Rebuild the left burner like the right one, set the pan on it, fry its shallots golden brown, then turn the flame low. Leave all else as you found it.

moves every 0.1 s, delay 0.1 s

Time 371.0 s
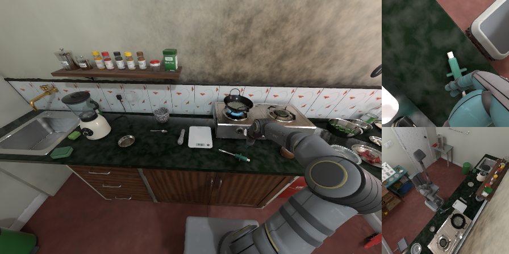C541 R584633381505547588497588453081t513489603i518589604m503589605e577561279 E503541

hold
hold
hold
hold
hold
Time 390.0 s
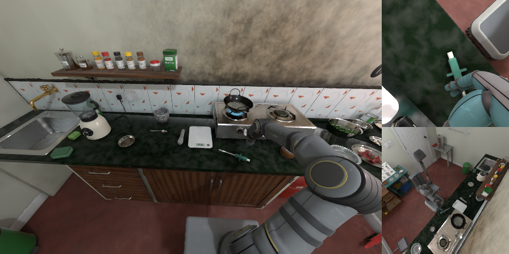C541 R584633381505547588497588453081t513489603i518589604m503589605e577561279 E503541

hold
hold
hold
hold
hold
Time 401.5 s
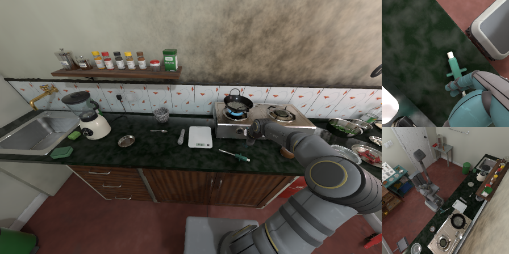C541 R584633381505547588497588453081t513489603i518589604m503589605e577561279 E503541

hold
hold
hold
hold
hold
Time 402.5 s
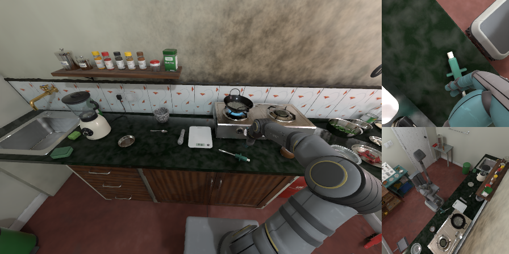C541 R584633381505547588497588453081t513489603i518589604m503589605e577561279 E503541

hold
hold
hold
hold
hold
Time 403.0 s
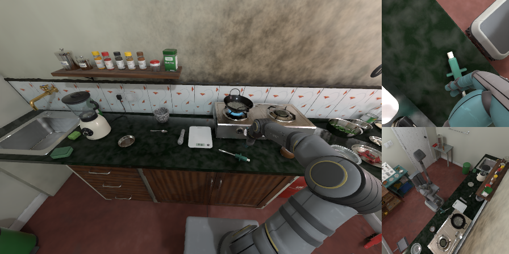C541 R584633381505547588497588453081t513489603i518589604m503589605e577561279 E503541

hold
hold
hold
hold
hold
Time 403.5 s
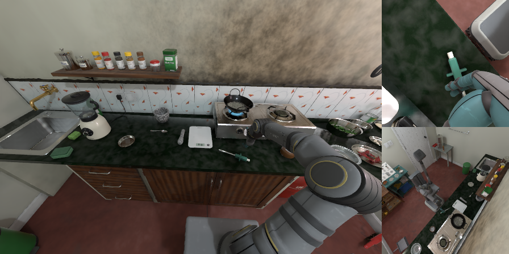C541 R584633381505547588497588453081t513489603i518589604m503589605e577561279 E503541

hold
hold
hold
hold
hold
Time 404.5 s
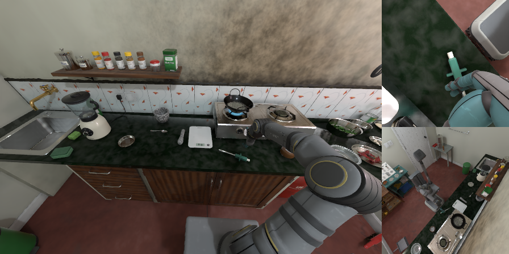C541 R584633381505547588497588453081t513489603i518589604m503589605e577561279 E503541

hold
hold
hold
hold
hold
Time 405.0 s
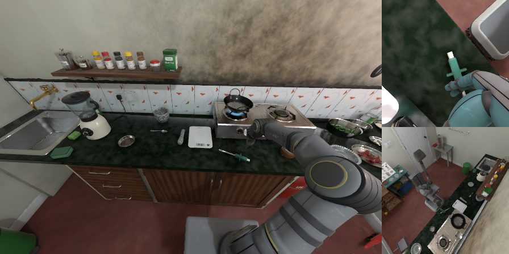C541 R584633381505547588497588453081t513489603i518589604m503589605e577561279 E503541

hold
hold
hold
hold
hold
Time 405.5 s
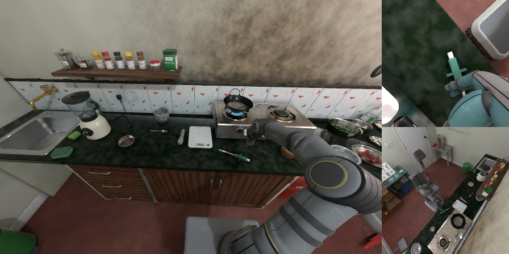C541 R584633381505547588497588453081t513489603i518589604m503589605e577561279 E503541

hold
hold
hold
hold
hold
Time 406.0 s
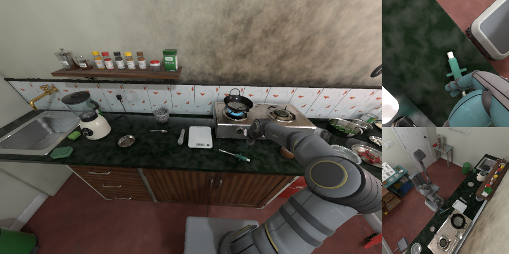C541 R584633381505547588497588453081t513489603i518589604m503589605e577561279 E503541

hold
hold
hold
hold
hold
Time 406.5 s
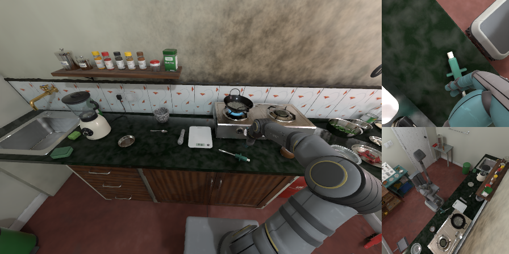C541 R584633381505547588497588453081t513489603i518589604m503589605e577561279 E503541

hold
hold
hold
hold
hold
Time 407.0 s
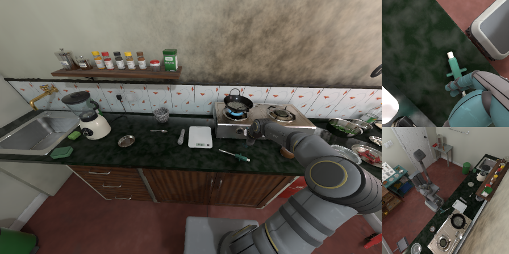C541 R584633381505547588497588453081t513489603i518589604m503589605e577561279 E503541

hold
hold
hold
hold
hold
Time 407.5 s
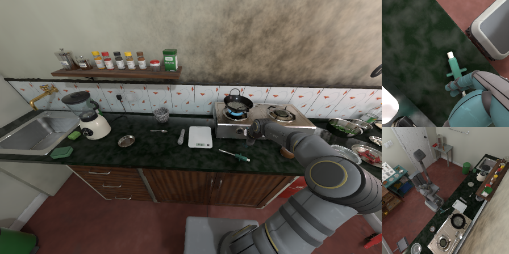C541 R584633381505547588497588453081t513489603i518589604m503589605e577561279 E503541

hold
hold
hold
hold
hold
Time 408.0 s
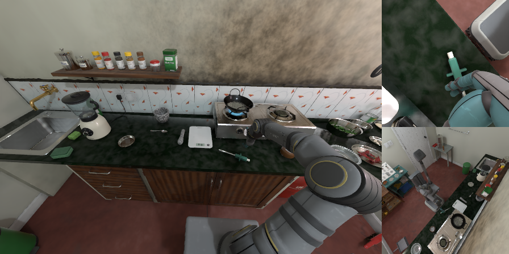C541 R584633381505547588497588453081t513489603i518589604m503589605e577561279 E503541

hold
hold
hold
hold
hold
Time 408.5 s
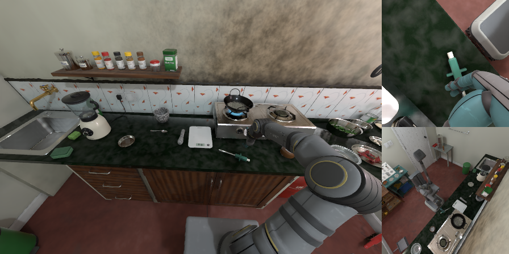C541 R584633381505547588497588453081t513489603i518589604m503589605e577561279 E503541

hold
hold
hold
hold
hold
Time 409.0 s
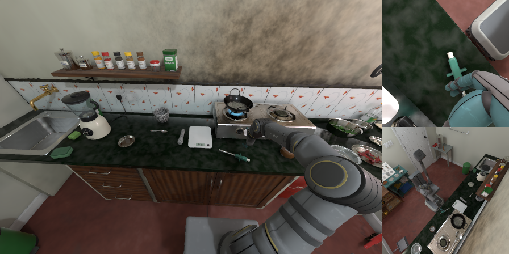C541 R584633381505547588497588453081t513489603i518589604m503589605e577561279 E503541

hold
hold
hold
hold
hold
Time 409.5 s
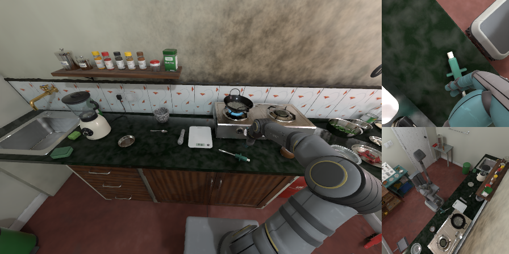C541 R584633381505547588497588453081t513489603i518589604m503589605e577561279 E503541

hold
hold
hold
hold
hold
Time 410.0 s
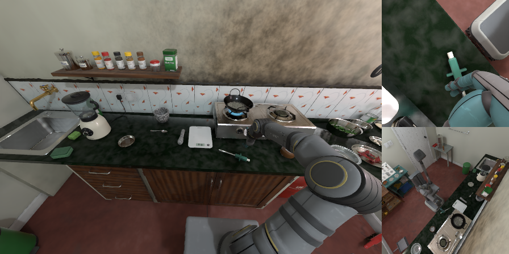C541 R584633381505547588497588453081t513489603i518589604m503589605e577561279 E503541

hold
hold
hold
hold
hold
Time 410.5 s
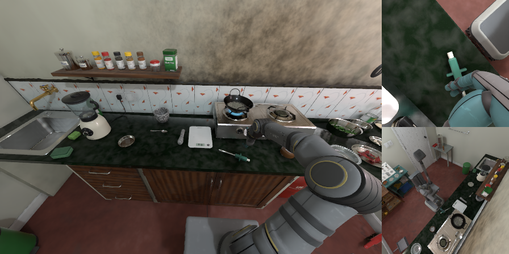C541 R584633381505547588497588453081t513489603i518589604m503589605e577561279 E503541

hold
hold
hold
hold
hold
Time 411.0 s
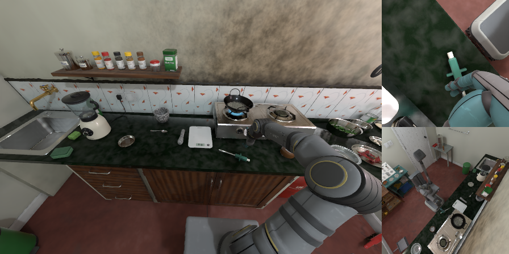C541 R584633381505547588497588453081t513489603i518589604m503589605e577561279 E503541

hold
hold
hold
hold
hold
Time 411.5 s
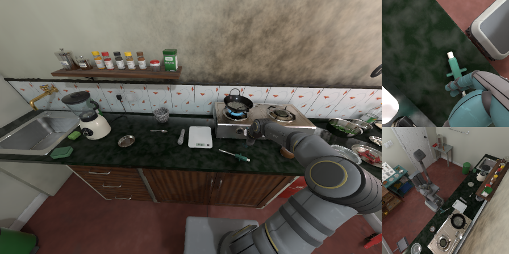C541 R584633381505547588497588453081t513489603i518589604m503589605e577561279 E503541

hold
hold
hold
hold
hold
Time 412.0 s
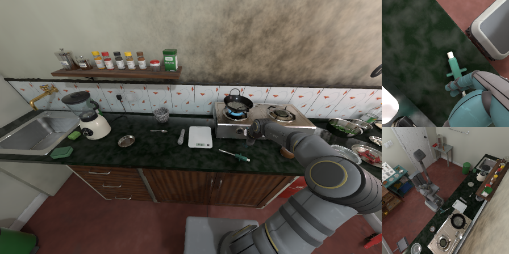C541 R584633381505547588497588453081t513489603i518589604m503589605e577561279 E503541

hold
hold
hold
hold
hold
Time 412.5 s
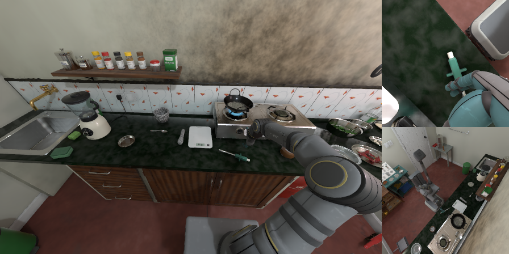C541 R584633381505547588497588453081t513489603i518589604m503589605e577561279 E503541

hold
hold
hold
hold
hold
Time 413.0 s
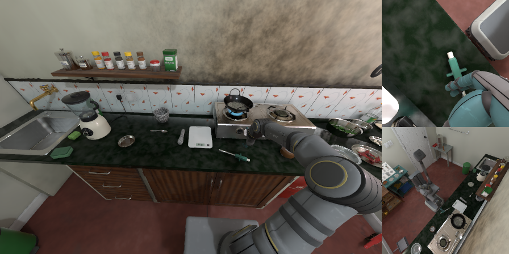C541 R584633381505547588497588453081t513489603i518589604m503589605e577561279 E503541

hold
hold
hold
hold
hold
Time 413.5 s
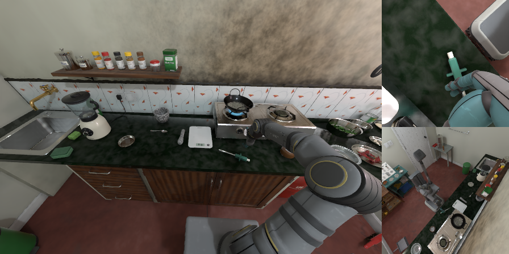C541 R584633381505547588497588453081t513489603i518589604m503589605e577561279 E503541

hold
hold
hold
hold
hold
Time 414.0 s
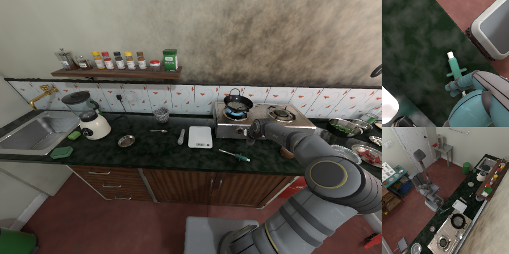C541 R584633381505547588497588453081t513489603i518589604m503589605e577561279 E503541

hold
hold
hold
hold
hold
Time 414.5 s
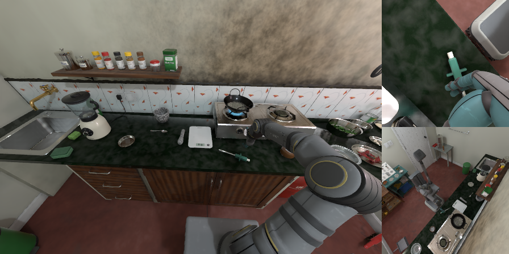C541 R584633381505547588497588453081t513489603i518589604m503589605e577561279 E503541

hold
hold
hold
hold
hold
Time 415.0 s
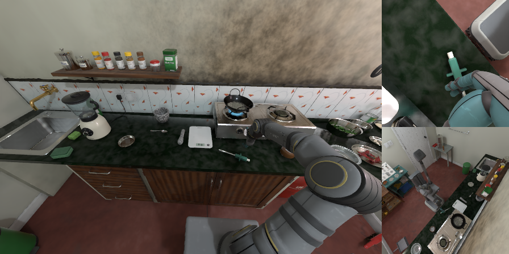C541 R584633381505547588497588453081t513489603i518589604m503589605e577561279 E503541

hold
hold
hold
hold
hold
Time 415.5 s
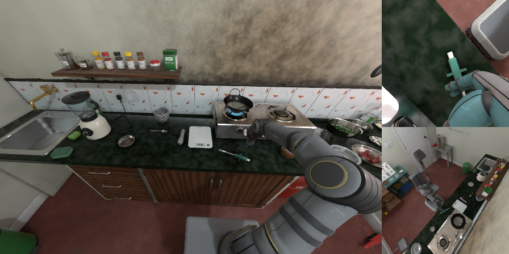C541 R584633381505547588497588453081t513489603i518589604m503589605e577561279 E503541

hold
hold
hold
hold
hold
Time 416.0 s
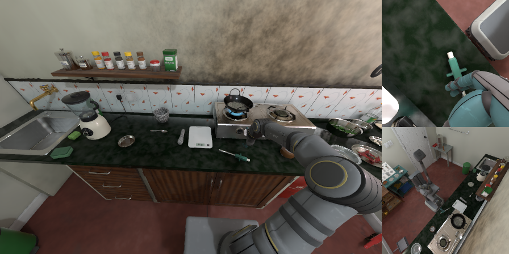C541 R584633381505547588497588453081t513489603i518589604m503589605e577561279 E503541

hold
hold
hold
hold
hold
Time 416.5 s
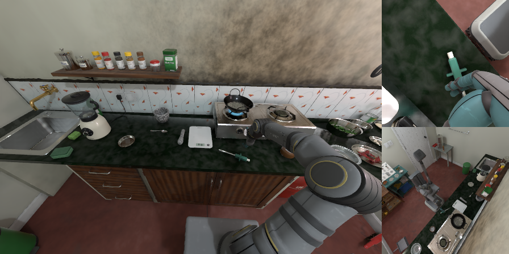C541 R584633381505547588497588453081t513489603i518589604m503589605e577561279 E503541

hold
hold
hold
hold
hold
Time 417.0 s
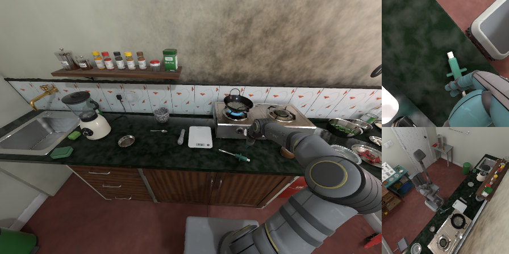C541 R584633381505547588497588453081t513489603i518589604m503589605e577561279 E503541

hold
hold
hold
hold
hold
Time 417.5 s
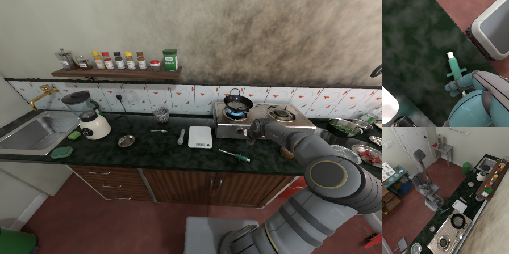C541 R584633381505547588497588453081t513489603i518589604m503589605e577561279 E503541

hold
hold
hold
hold
hold
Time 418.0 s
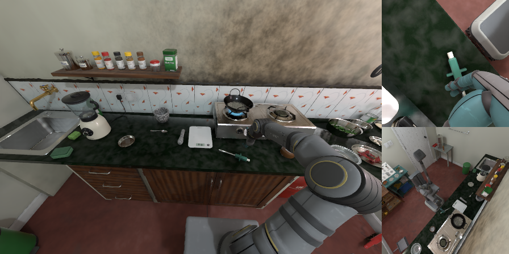C541 R584633381505547588497588453081t513489603i518589604m503589605e577561279 E503541

hold
hold
hold
hold
hold
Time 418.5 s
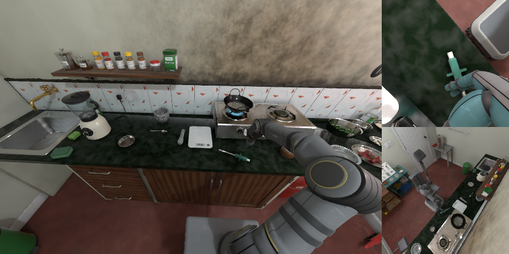C541 R584633381505547588497588453081t513489603i518589604m503589605e577561279 E503541

hold
hold
hold
hold
hold
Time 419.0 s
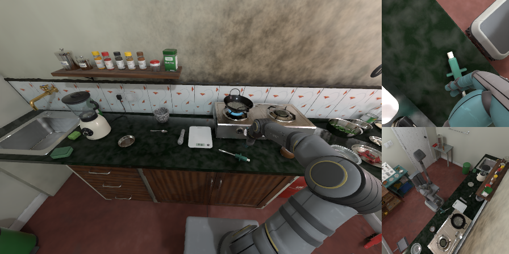C541 R584633381505547588497588453081t513489603i518589604m503589605e577561279 E503541

hold
hold
hold
hold
hold
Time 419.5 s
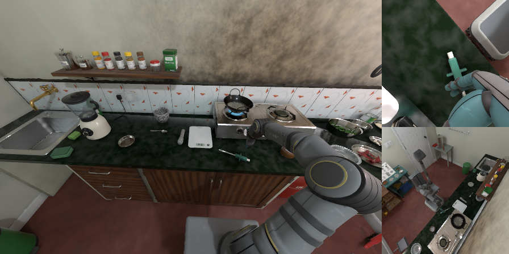C541 R584633381505547588497588453081t513489603i518589604m503589605e577561279 E503541

hold
hold
hold
hold
hold
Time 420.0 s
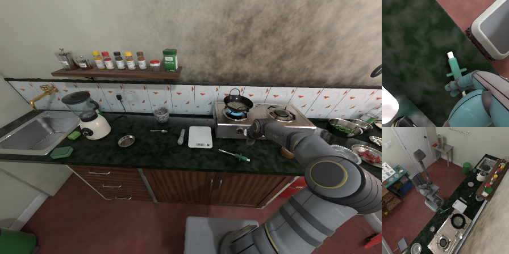C541 R584633381505547588497588453081t513489603i518589604m503589605e577561279 E503541

hold
hold
hold
hold
hold
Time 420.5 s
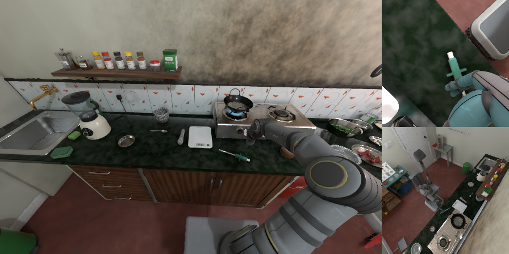C541 R584633381505547588497588453081t513489603i518589604m503589605e577561279 E503541

hold
hold
hold
hold
hold
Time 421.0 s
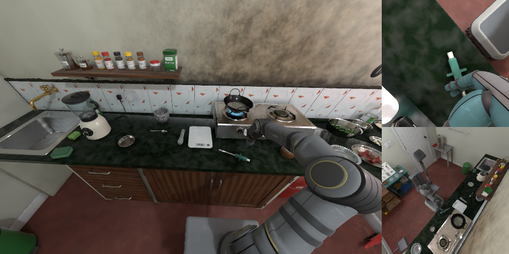C541 R584633381505547588497588453081t513489603i518589604m503589605e577561279 E503541

hold
hold
hold
hold
hold
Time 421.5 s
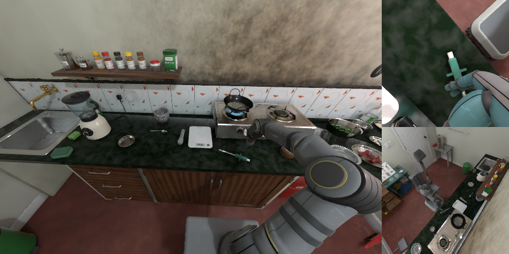C541 R584633381505547588497588453081t513489603i518589604m503589605e577561279 E503541

hold
hold
hold
hold
hold
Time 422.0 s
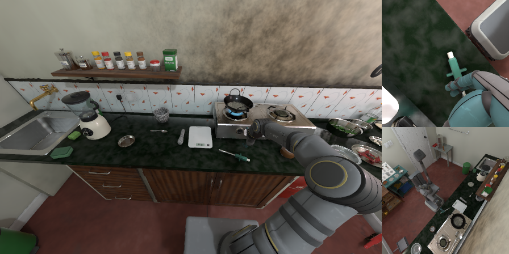C541 R584633381505547588497588453081t513489603i518589604m503589605e577561279 E503541

hold
hold
hold
hold
hold
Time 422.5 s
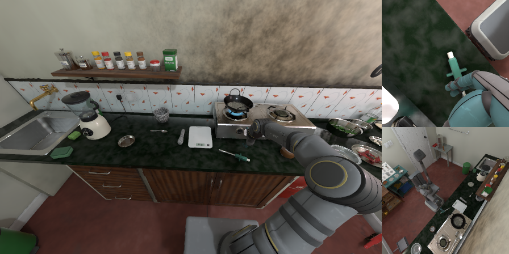C541 R584633381505547588497588453081t513489603i518589604m503589605e577561279 E503541

hold
hold
hold
hold
hold
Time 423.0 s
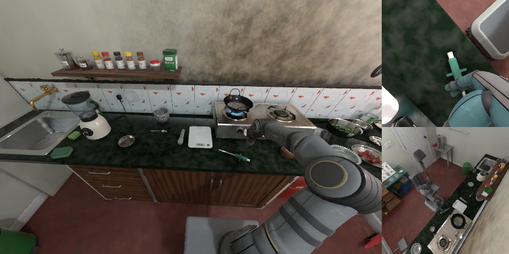C541 R584633381505547588497588453081t513489603i518589604m503589605e577561279 E503541

hold
hold
hold
hold
hold
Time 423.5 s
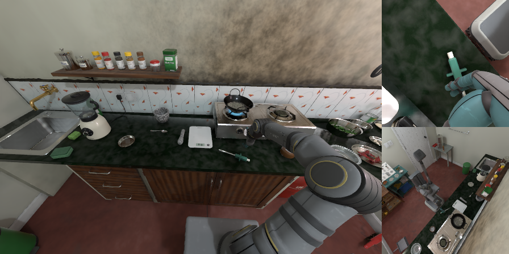C541 R584633381505547588497588453081t513489603i518589604m503589605e577561279 E503541

hold
hold
hold
hold
hold
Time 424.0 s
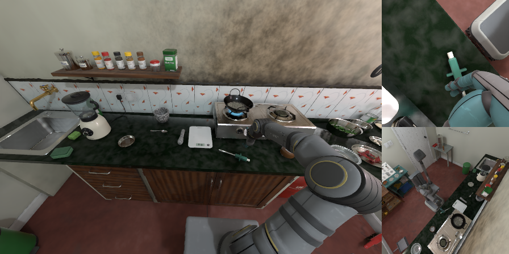C541 R584633381505547588497588453081t513489603i518589604m503589605e577561279 E503541

hold
hold
hold
hold
hold
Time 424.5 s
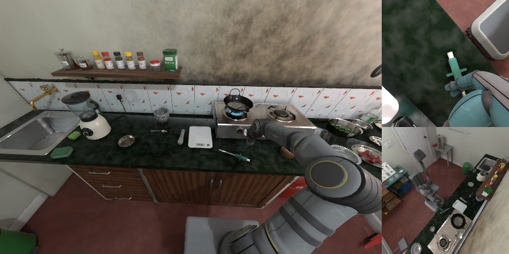C541 R584633381505547588497588453081t513489603i518589604m503589605e577561279 E503541

hold
hold
hold
hold
hold
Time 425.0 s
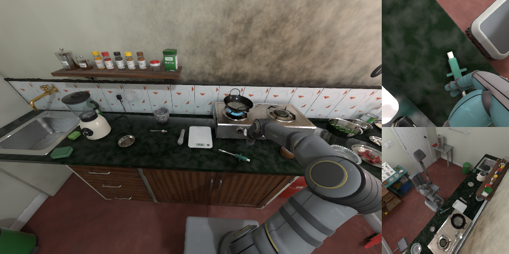C541 R584633381505547588497588453081t513489603i518589604m503589605e577561279 E503541

hold
hold
hold
hold
hold
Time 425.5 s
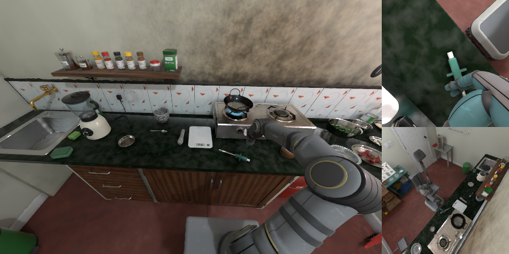C541 R584633381505547588497588453081t513489603i518589604m503589605e577561279 E503541

hold
hold
hold
hold
hold
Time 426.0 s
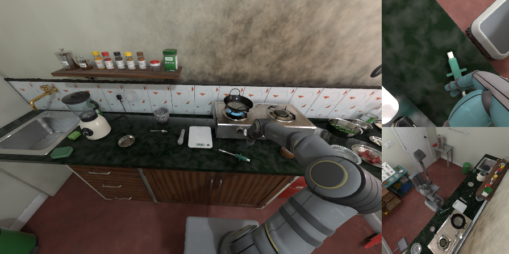C541 R584633381505547588497588453081t513489603i518589604m503589605e577561279 E503541

hold
hold
hold
hold
hold
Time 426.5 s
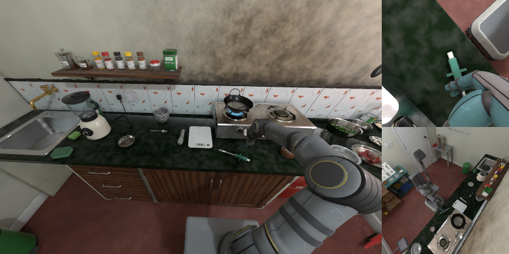C541 R584633381505547588497588453081t513489603i518589604m503589605e577561279 E503541

hold
hold
hold
hold
hold
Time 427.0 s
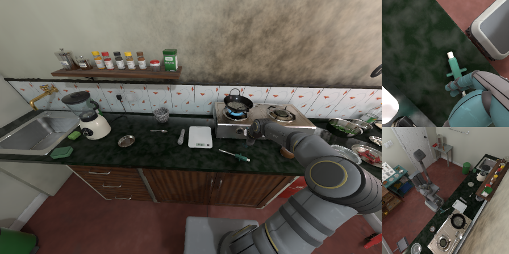C541 R584633381505547588497588453081t513489603i518589604m503589605e577561279 E503541

hold
hold
hold
hold
hold
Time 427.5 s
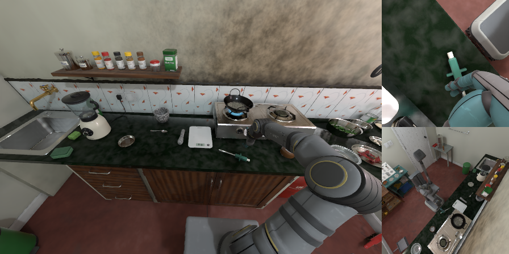C541 R584633381505547588497588453081t513489603i518589604m503589605e577561279 E503541

hold
hold
hold
hold
hold
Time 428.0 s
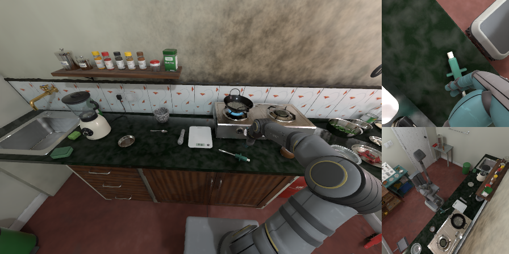C541 R584633381505547588497588453081t513489603i518589604m503589605e577561279 E503541

hold
hold
hold
hold
hold
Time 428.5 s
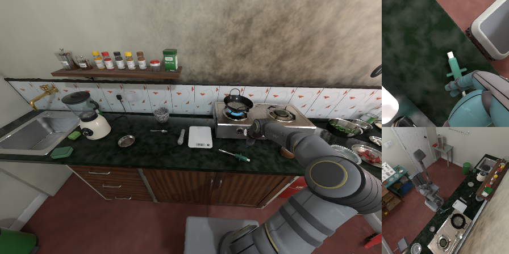C541 R584633381505547588497588453081t513489603i518589604m503589605e577561279 E503541

hold
hold
hold
hold
hold
